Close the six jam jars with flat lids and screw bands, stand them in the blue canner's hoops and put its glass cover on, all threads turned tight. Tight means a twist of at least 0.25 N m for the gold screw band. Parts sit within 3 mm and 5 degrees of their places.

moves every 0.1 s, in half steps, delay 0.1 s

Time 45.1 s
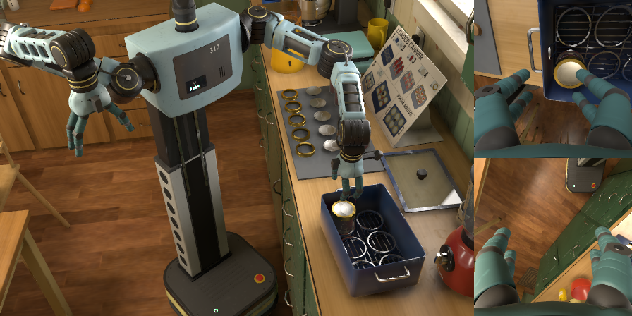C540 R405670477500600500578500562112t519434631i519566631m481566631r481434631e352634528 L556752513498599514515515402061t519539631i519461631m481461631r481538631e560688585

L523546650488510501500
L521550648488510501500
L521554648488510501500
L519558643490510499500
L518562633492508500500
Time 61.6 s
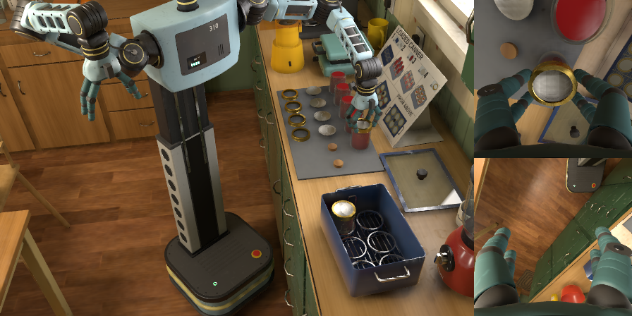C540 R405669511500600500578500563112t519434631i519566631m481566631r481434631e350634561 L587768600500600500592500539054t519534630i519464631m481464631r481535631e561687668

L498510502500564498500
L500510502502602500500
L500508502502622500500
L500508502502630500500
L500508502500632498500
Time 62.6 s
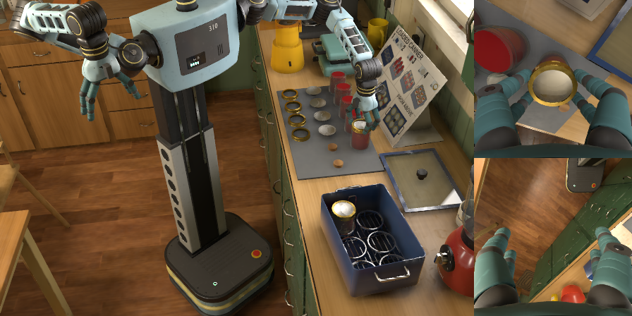C540 R405669511500600500578500563112t519434631i519566631m481566631r481434631e350634561 L587768600500600500543500410053t519534630i519465631m481464631r481535631e561687667

L500508504500632498500
L500508504500630498500
L500506502500630500500
L500506502500632500500
L500508504500632500500
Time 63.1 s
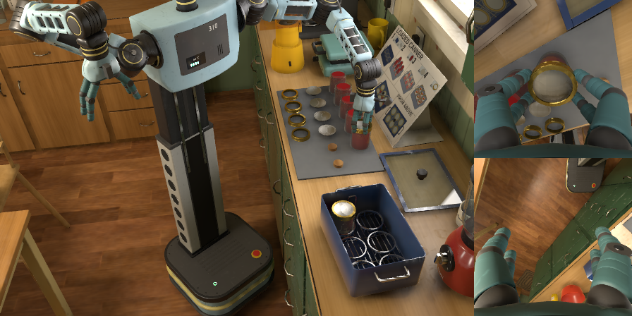C540 R405669511500600500578500563112t519434631i519566631m481566631r481434631e350634561 L587768600500600500443500418053t519534630i519465631m481464631r481535631e561687667

L500508504500632500500
L500508504500632500500
L500508502500632500500
L500508502500632500500i501535489m501536489r501465489
L500508502500630500500
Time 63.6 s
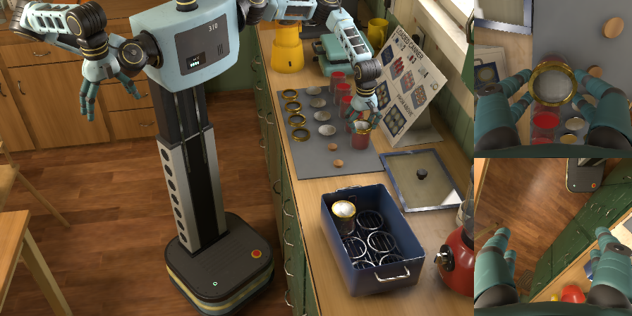C540 R404669511500600500578500563112t519434631i519566631m481566631r481434631e350634561 L587769600501600500400501499053t519534630i519465631m481464631r481535631e561687667

L500508502500630500500i501535489m501536489r501465489
L500508502500632500500i501535489m501536489r501465489
L502508502500632500500i501535489m501536489r501465489
L500508502500610502500i501535489m501536489r501465489
L500506502502568502500i501535489m501536489r501465489
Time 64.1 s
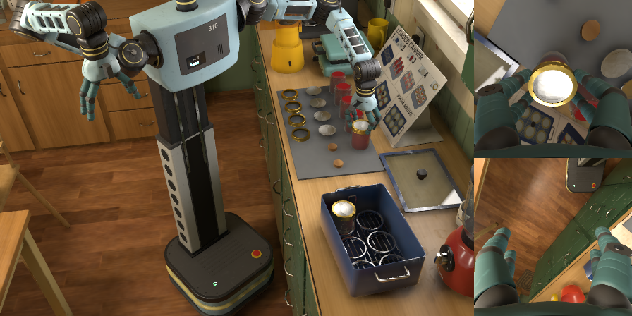C540 R404669511500600500578500563112t519434631i519566631m481566631r481434631e350634561 L587769600501600500434501575053t519534630i519465631m481465631r481535631e561687667

Li501535489m501536489r501465489
L500506502500508500500i501535489m501536489r501465489
Li501535489m501536489r501465489
Li501535489m501536489r501465489
Lt499483497i501527493m501528493r501473493
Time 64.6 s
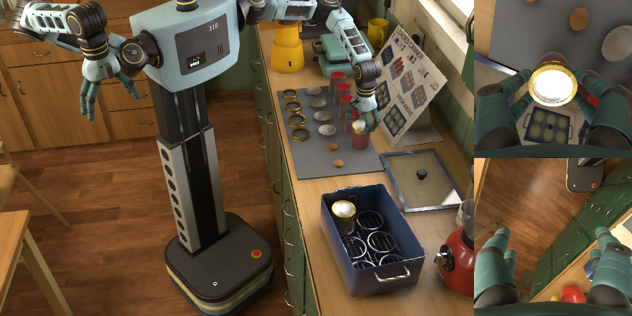C540 R405669511500600500578500563112t519434631i519566631m481566631r481434631e350634561 L587769600501600500450501587053t519534630i519465631m481464631r481535631e561687667

L500502502t500494500i500509499m500510499r500491499
L500500502t500501500i500499500m500499500r500501500
Lt500503500i500497500m500497500r500503500
L500500502500496500500t500505500i500495500m500495500r500505500
L500498502500468500500t499510500i500490500m500490500r500509500
L498498502500434500500t499510500m500492500r500509500
L496498502500398500500t499505500i500495500m500495500r500505500
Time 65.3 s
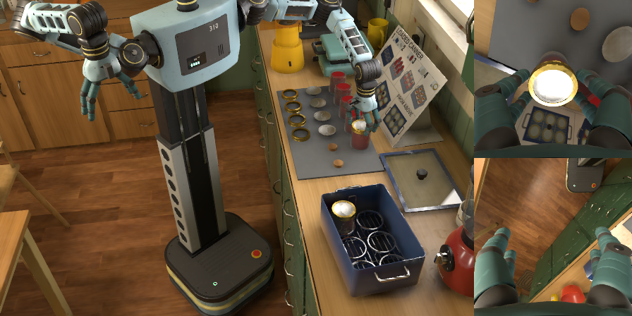C540 R405669511500600500578500563112t519434631i519566631m481566631r481434631e350634561 L587769600500600500447500584065t519540631i519459631m481459631r481540631e561687667

L498498500500376500500i500499500m500499500
L498498500500364500500
L498498502500358500500
L498498502500356498500
L498498502498356498500
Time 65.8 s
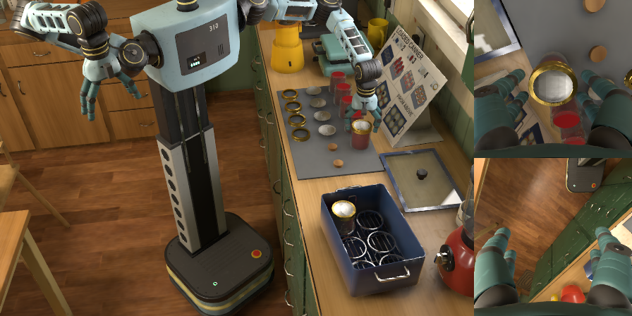C540 R405669511500600500578500563112t519434631i519566631m481566631r481434631e350634561 L587769600500600500401500514075t518546631i519454631m481455631r481545631e561688667

L498500502498356498500e500496502
R498500502 L498500502498356500500
L500498502500356500500
L500498502500358500500
L498498500500358500500
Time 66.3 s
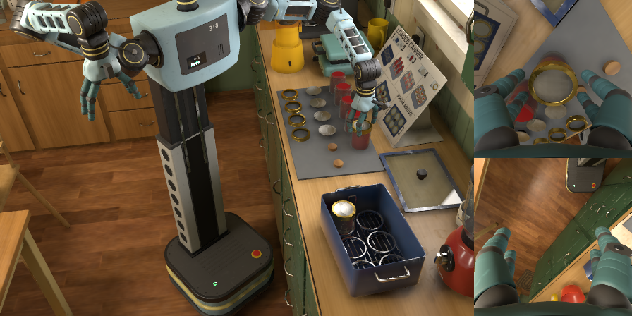C540 R405669511500600500578500563112t519434631i519566631m481566631r481434631e350634561 L587769600500600500440500420075t518546631i519454631m481455631r481545631e561688667

L498498502500358500500
L498498502498356500500
L498498502500356500500
L498500502500356500500
L498500500500356500500
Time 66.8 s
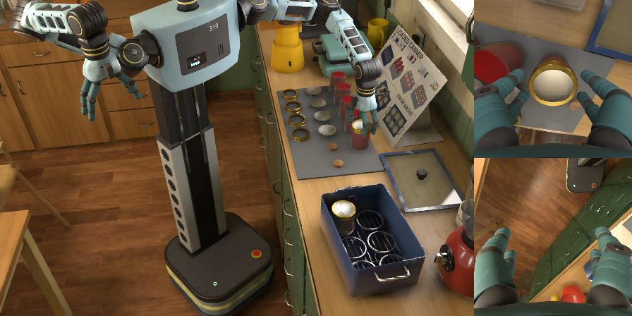C540 R405669511500600500578500563112t519434631i519566631m481566631r481434631e350634561 L587768600500600500539500408075t518546631i519454631m481455631r481545631e560689668

L500498500500356500500
L500498500500358500500e502498496
L498498502500358500500
L498498502500362500500
L498498502500380500500
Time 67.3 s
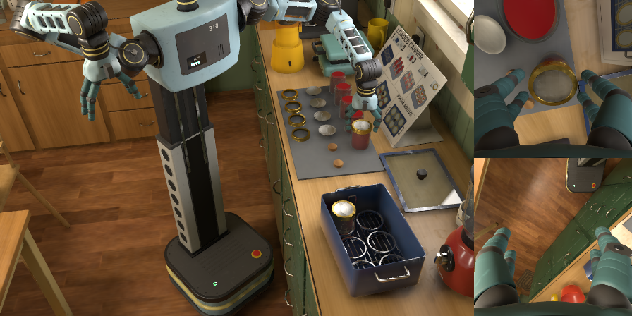C540 R405669511500600500578500563112t519434631i519566631m481566631r481434631e350634561 L587768600500600500600500499075t518546631i519454631m481455631r481545631e560689668

L498500502500406500500
L500500502500444500500
L500498502500472500500
hold
hold
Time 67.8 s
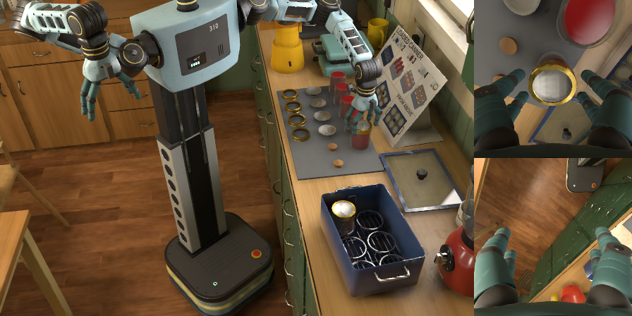C540 R405669511500600500578500563112t519434631i519566631m481566631r481434631e350634561 L587768600500600500587500550075t518546631i519454631m481455631r481545631e560690668

hold
L498500500t500493500i500506500m500506500r500494500
Lt500487500i500512500m500512500r500488500
Lt500487500i500512500m500512500r500488500
Lt500494500i500511500m500511500r500489500
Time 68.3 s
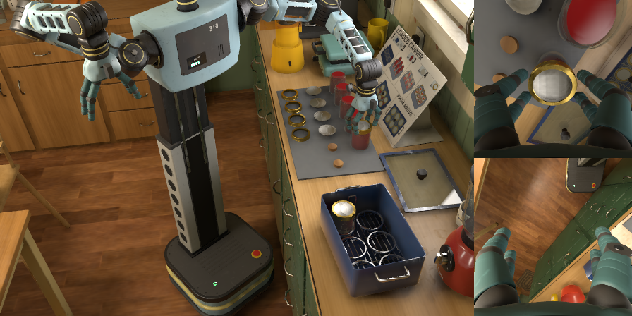C540 R405669511500600500578500563112t519434631i519566631m481566631r481434631e350634561 L587768600500600500586500551061t518538631i519461631m481461631r481539631e560690668

L498498502t500495499i500509499m500508499
Lt500485498i500523496m500523496r500479496
Lt500476495i500536490m500535490r500465490
Lt500476494i500536489m500536489r500465489
L498498502500508500500
L498500502500542500500m500535490
L498502502500580500500t499478495
L498504502500608498500i500536489
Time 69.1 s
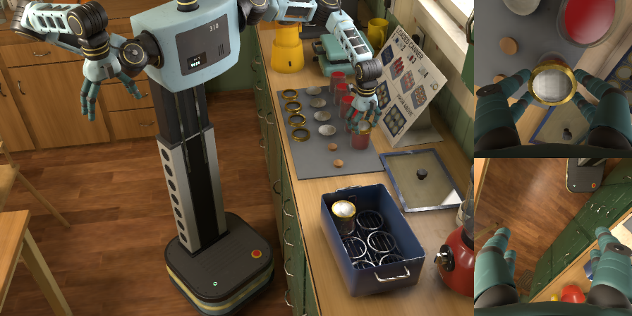C540 R405669511500600500578500563112t519434631i519566631m481566631r481434631e350634561 L587769600500600500589500545056t519535630i519463631m481464631r481535631e560690668

L498506502500620498500
L498508502500624498500
L498512502500624500500
L500514502500624500500
L500516502500624500500
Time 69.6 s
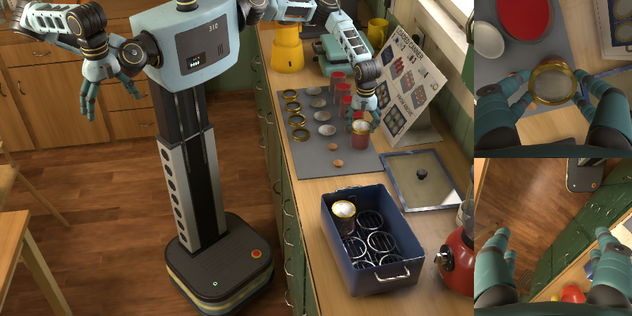C540 R405669511500600500578500563112t519434631i519566631m481566631r481434631e350634561 L587769600500600500593500463056t519535630i519463631m481464631r481535631e560690667

L500516504500624500500
L500516504500624500500e502496496
L500516504500624500500
L500516504500626500500
L502516504500626500500
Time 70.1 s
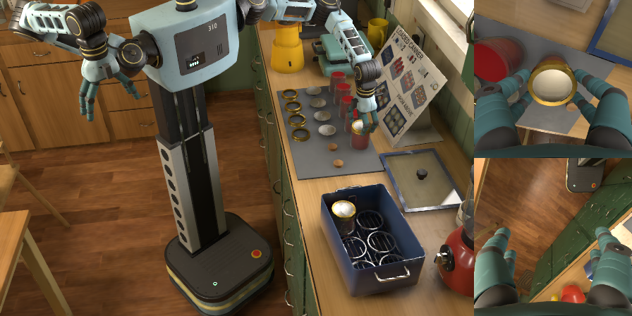C540 R404670511500600500578500563112t519434631i519566631m481566631r481434631e350634561 L587769600500600500519500402056t519535630i519463631m481464631r481535631e561689667

L502516504500618500500
L502516504500584500500
hold
hold
hold
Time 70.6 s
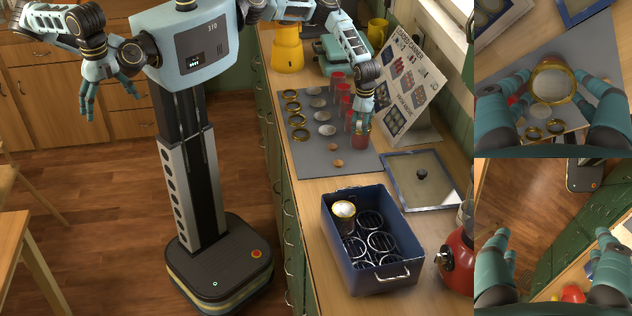C540 R404670511500600500578500563112t519434631i519566631m481566631r481434631e350634561 L587769600501600500457500410056t519535630i519463631m481464631r481535631e561689667

hold
L502516502500504500500
L502520502500530500500
L502524502500558502500
L502526502500580502500
L502528502500590502500
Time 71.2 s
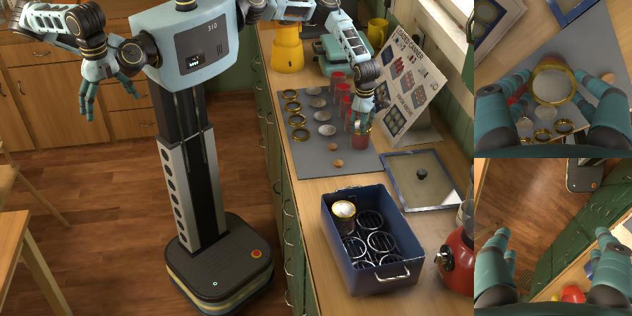C540 R404669511500600500578500563112t519434631i519566631m481566631r481434631e350634561 L587770600501600500443500418056t519535630i519463631m481464631r481535631e561689667

L502528502500592500500
L502528502500594500500
L504528502502592502500
L504530502502592502500
L504530502502592502500
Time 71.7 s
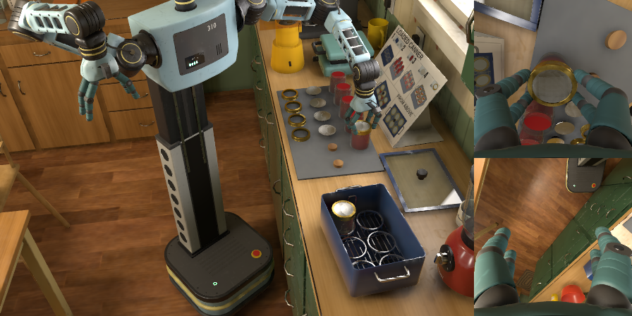C540 R404669511500600500578500563112t519434631i519566631m481566631r481434631e350634561 L586770600501600499404501471056t519534630i519463631m481464631r481535630e561689667

L502530502502594502500
L502528502502594502500
L502530502502592502500
L502530504502574502500
L502530504502556502500
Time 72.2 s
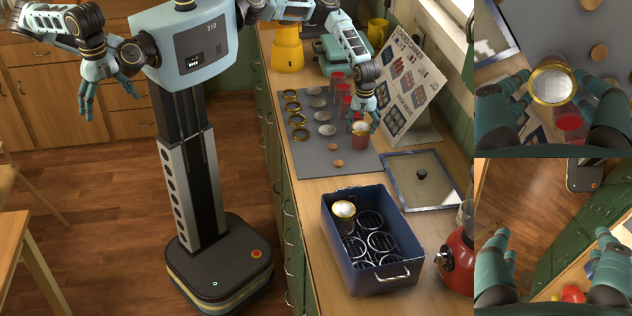C540 R404670511500600500578500563112t519434631i519566631m481566631r481434631e350634561 L587770600501600499409501541056t519535630i519463631m481464631r481535630e561689667

L502530504502542502500
L506504500500490500500
hold
hold
L504506500
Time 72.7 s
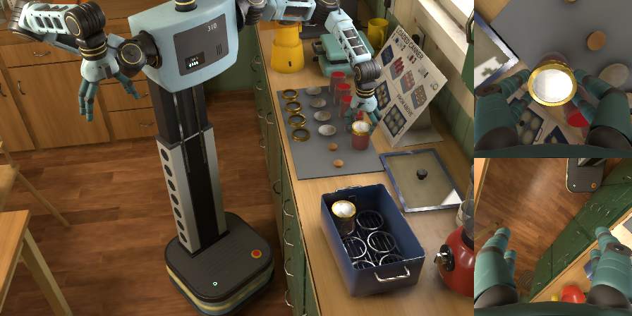C540 R404670511500600500578500563112t519434631i519566631m481566631r481434631e350634561 L587770600501600499414501551056t519535630i519463631m481464631r481535630e561689667

hold
L502502502500496500500
L502478502500486498500
L502448502500472496500
L496416504503442490500
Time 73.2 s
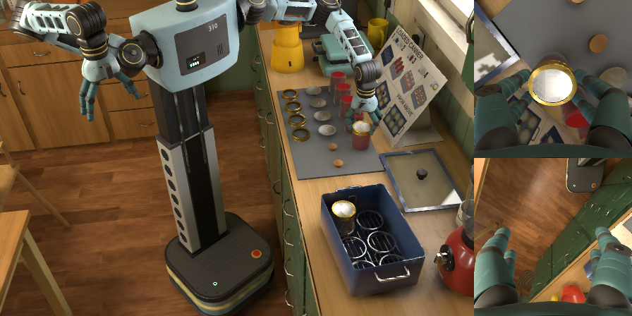C540 R405669511500600500578500563112t519434631i519566631m481566631r481434631e350634561 L587769600501600499412501547056t519535630i519463631m481464631r481535630e561688667

L487398507507416484500
L481398509511394481500
L479404509515386481500
L479412509517382483500
L479418511521382488500
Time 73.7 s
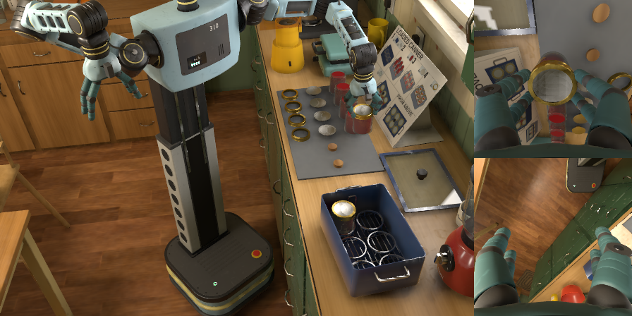C540 R405669511500600500578500563112t519434631i519566631m481566631r481434631e350634561 L586751601509599507401510491056t519535630i519463631m481464631r481535630e561684670

L479418514523388490500
L477418516523396494500
L477424516518416497500
L479436514514438499500
L485458511510464501500
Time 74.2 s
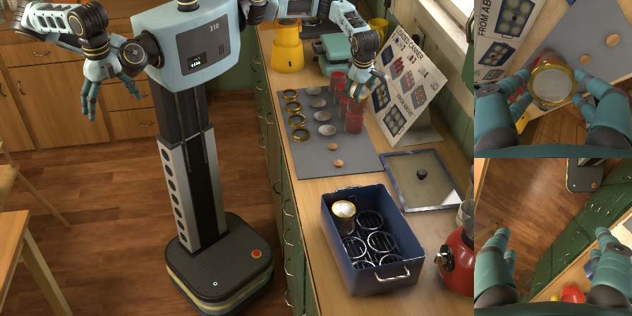C540 R405669511500600500578500563112t519434631i519566631m481566631r481434631e350634561 L581733604501596528440523423056t519535630i519463631m481464631r481535630e563682663

L492476505506482500500
hold
L498496500
hold
hold
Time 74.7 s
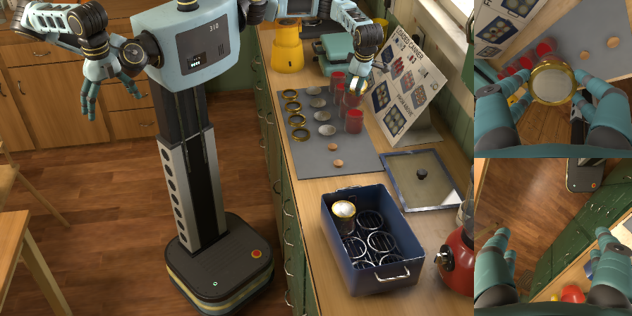C540 R405669511500600500578500563112t519434631i519566631m481566631r481434631e350634561 L580729605497595531449525418056t519535630i519463631m481464631r481535630e563682662

hold
hold
L496496502
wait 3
B501499500
B506496500
B514490500
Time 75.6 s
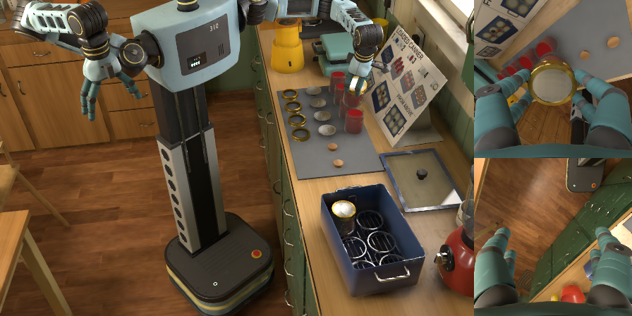C540 R405669511500600500578500563112t519434631i519566631m481566631r481434631e350634560 L580729605497595531449525418056t519535630i519463631m481464631r481535630e563682661

B523484500
L497498490 B531479500
B538475500
B544470500
B549466500
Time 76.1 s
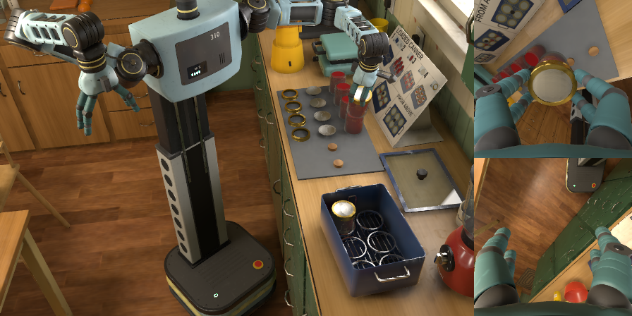C540 R406669493500600500578500563112t519434631i519566631m481566631r481434631e351634545 L581729587497595531449525418056t519535630i519463631m481464631r481535630e564682647

B553464500
B556462500
B558460500
B559459500
B559460500
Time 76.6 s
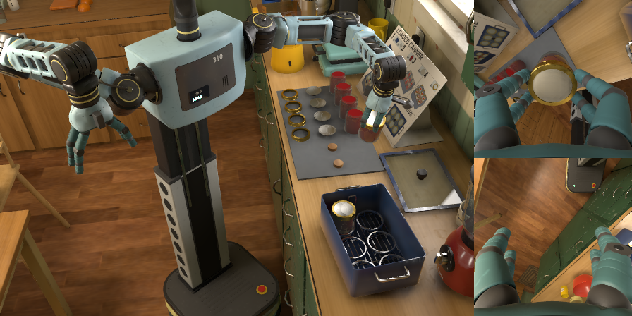C540 R410669458500600500578500563112t519434631i519566631m481566631r481434631e354634512 L584730553497595531449525418056t519535630i519463631m481464631r481535630e567682613

B557461500
B555462500
L498496506 B551465500
B546469500
B540473500
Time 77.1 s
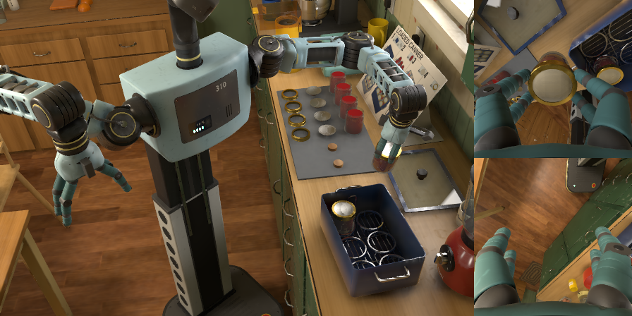C540 R412670423500600500578500563112t519434631i519566631m481566631r481434631e357634477 L587729517497595531449525418056t519535630i519463631m481464631r481535630e570682578

B533477501
B526482501
B518488500
B510493499
hold
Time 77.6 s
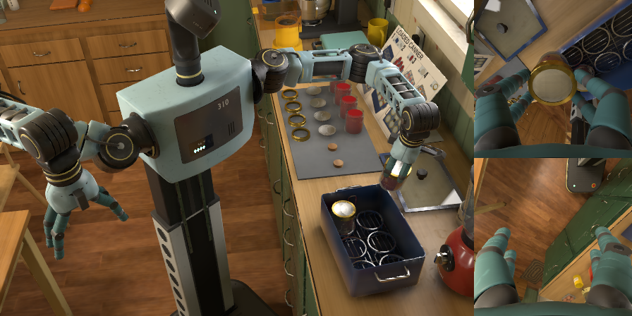C540 R414670405500600501578500563112t519434631i519566631m481566631r481434631e359634457 L588729500497595531449525418056t519535630i519463631m481464631r481535630e571682559

hold
hold
hold
hold
hold
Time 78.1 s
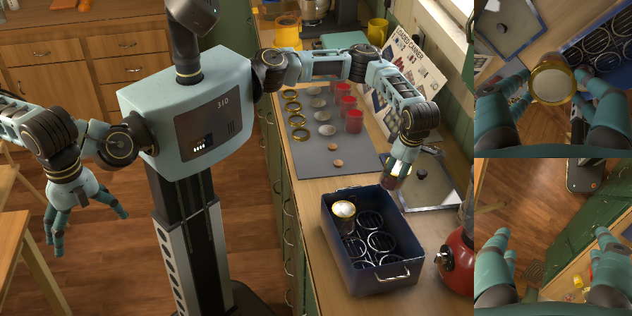C540 R414669407500600500578500563112t519434631i519566631m481566631r481434631e359634456 L588730501497595531449525418056t519535630i519463631m481464631r481535630e572682558

hold
hold
hold
hold
hold
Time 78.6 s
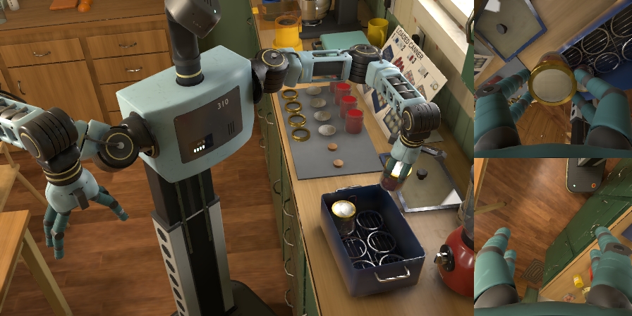C540 R414669406500600500578500563112t519434631i519566631m481566631r481434631e359634456 L588729501497595531449525418056t519535630i519463631m481464631r481535630e572682558

hold
L496500478496492500500
L491504455490482499500
L487510427482464497500
L485514407474448494500
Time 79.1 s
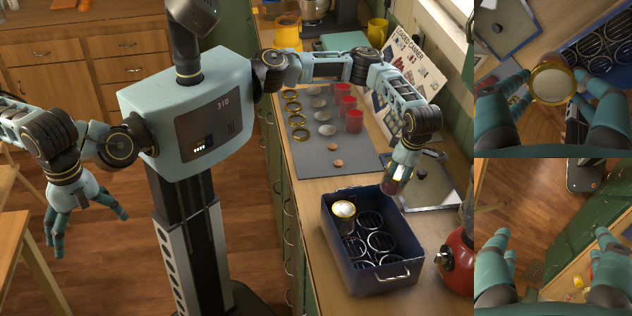C540 R414669406500600500578500563112t519434631i519566631m481566631r481434631e359634456 L588730496495596527454522414056t519535630i519463631m481464631r481535630e572683556

L484518391467432490500
L483520382461424485500
L482518386463430483500
L483516399469440484500
L486510421479458488500
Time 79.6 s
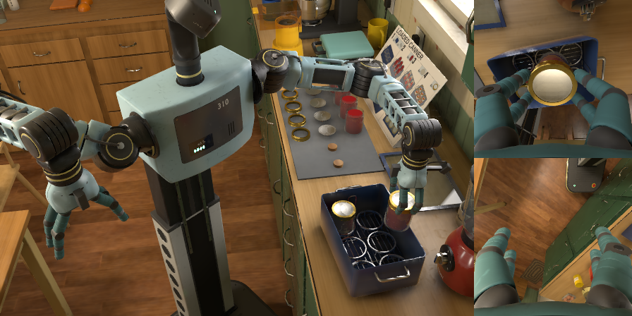C540 R414669406500600500578500563112t519434631i519566631m481566631r481434631e359634456 L585736470498600500505500400056t519535630i519463631m481464631r481535630e572688545

L488506443487472491500
L492502467492486495500
hold
hold
hold
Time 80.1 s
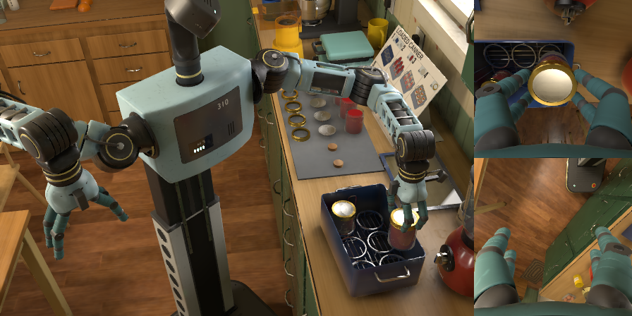C540 R414669406500600500578500563112t519434631i519566631m481566631r481434631e359634456 L584737462502600495517494402056t519535630i519463631m481464631r481535630e572689541

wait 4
L500494502
hold
hold
hold
L494520506
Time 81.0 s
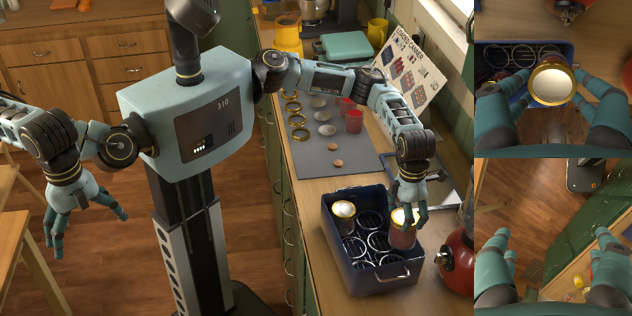C540 R414669406500600500578500563112t519434631i519566631m481566631r481434631e359634456 L584737462502600494517494402056t519535630i519463631m481464631r481535630e572689541

L489546509
L489576511
L493592508
L496594504
L498588502
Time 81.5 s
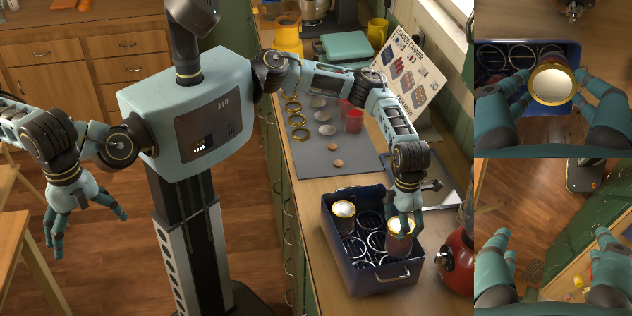C540 R414669406500600500578500563112t519434631i519566631m481566631r481434631e359634456 L583748463502600494517494402056t519535630i519463631m481464631r481535630e571693542

L498568502
L498550504
L498536504
L498530504
L498526502
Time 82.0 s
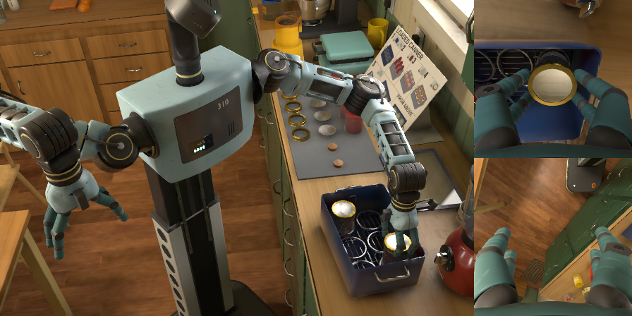C540 R414669406500600500578500563112t519434631i519566631m481566631r481434631e359634456 L583763463501600494517494402056t519535630i519463631m481464631r481535630e569698541

L498524502
L498516502
hold
L498498502
hold
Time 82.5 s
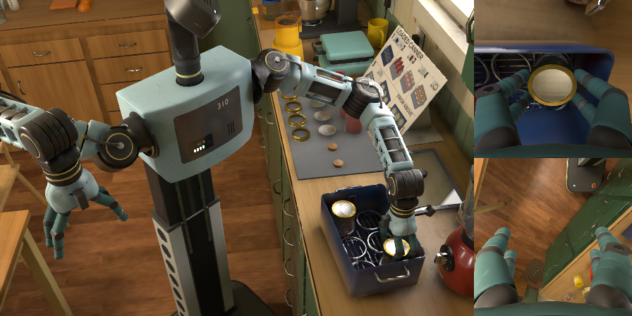C540 R414669406500600500578500563112t519434631i519566631m481566631r481434631e359634456 L583768463502600494517494402056t519535630i519463631m481464631r481535630e569699541

hold
L500500500498500500500t499483497i499528494m499526494r499474494
L500500500496500500500t500494499i500510499m500509499r500491499
L500500498490500499500t500501500i500499500m500499500r500501500
L502498496484500497500t500503500i500497500m500497500r500502500
L502496494480500497500t500502500r500502500
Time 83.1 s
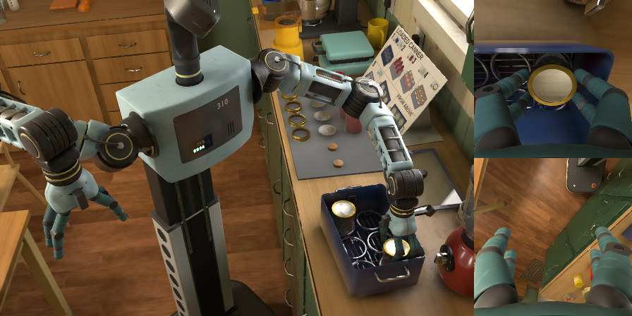C540 R413669406500600500578500563112t519434631i519566631m481566631r481434631e359634456 L583768463502600493517493402058t520536630i519461631m481463631r481536631e569700541

L504494496480500497500
L502494498486500499500
L500492500m500501500
L500478502
L498458502500500500500
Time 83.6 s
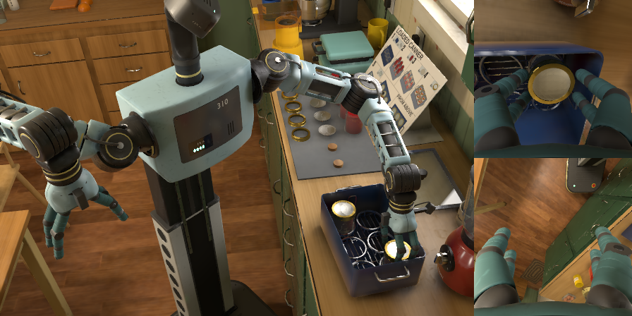C540 R413669406500600500578500563112t519434631i519566631m481566631r481434631e359634456 L583767462503598482517482403062t520538630i519459631m481460631r481538631e569699546

L497434510504502500500
L492418521510508501500i500502500
L487422539518512501500t499501500r500501500
L482438553522516502500t499501501
L482458553522514504500
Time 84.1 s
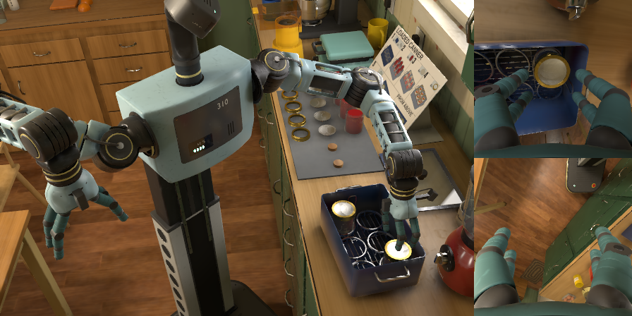C540 R413669406500600500578500563112t519434631i519566631m481566631r481434631e359634456 L583755464503599486514486402061t519538630i519460631m481461631r481538631e570694548

L485472543516510503500
L490484527
hold
hold
hold
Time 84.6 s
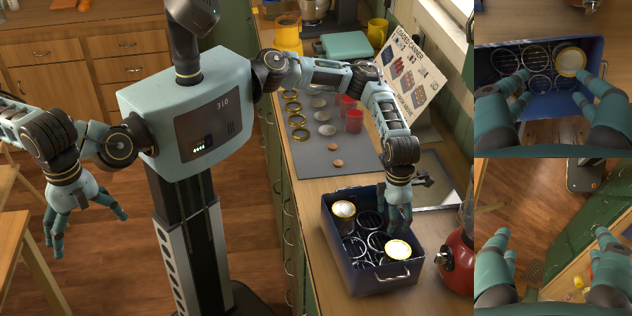C540 R413669406500600500578500563112t519434631i519566631m481566631r481434631e359634456 L580749472501600496507496400062t519539631i519461631m481461631r481538631e571691551

hold
B496502500
B490507500
B483512500
B476516500
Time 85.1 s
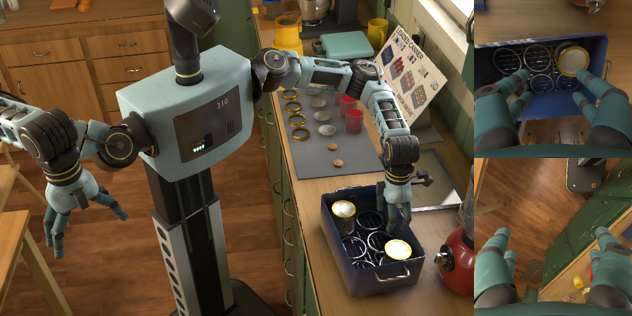C540 R413670409500600501578500563112t519434631i519566631m481566631r481434631e358634461 L579749476501600496507496400062t519539631i519461631m481461631r481538631e571691556

B468521501
B462525501
B457529501
B452532501
B447535501
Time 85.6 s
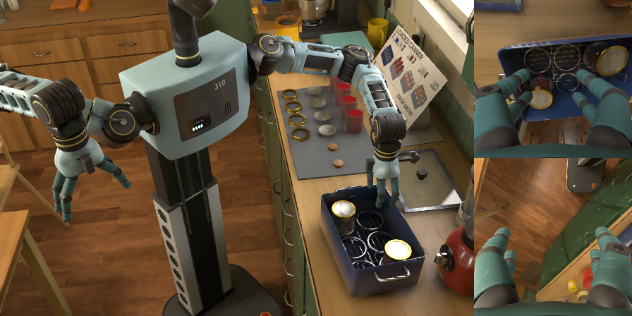C540 R411669431500600500577500563112t519434631i519566631m481566631r481434631e356634478 L577749498501600496508496400062t519539631i519461631m481461631r481538631e569691574

B444537501
L500498506 B442539501
B440540501
B438541501
B438541501
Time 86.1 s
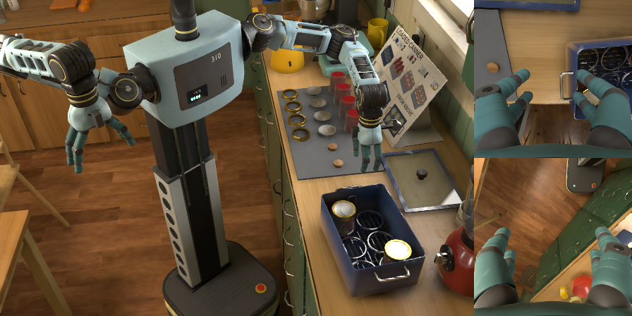C540 R408669471500600500577500564112t519434631i519566631m481566631r481434631e353634521 L574749539501600496508496400062t519539631i519461631m481461631r481538631e564691617

B440540501
B442539501
B444537501
B448535501
B452532501
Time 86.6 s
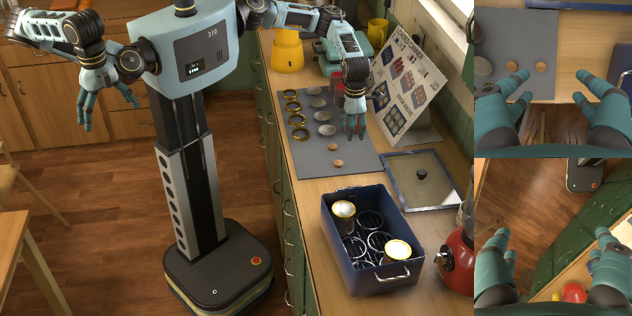C540 R405669504500600500577500564112t519434631i519566631m481566631r481434631e350634549 L571749572501600496508496400062t519539631i519461631m481461631r481538631e561691647

B457529500
B463525500
B470520500
B476515501
B483511501
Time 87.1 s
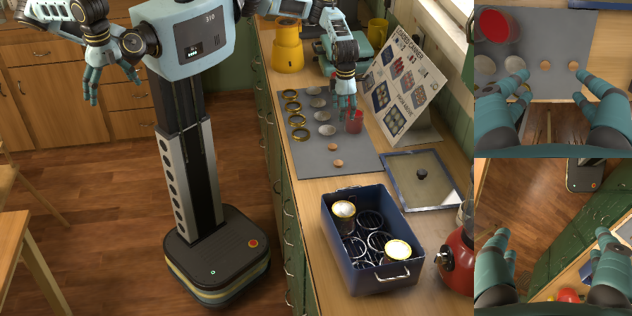C540 R403669528500600500577500564112t519434631i519566631m481566631r481434631e347634575 L568748596501600496509495400062t519539631i519461631m481461631r481538631e559691672

B491507500
hold
hold
hold
hold
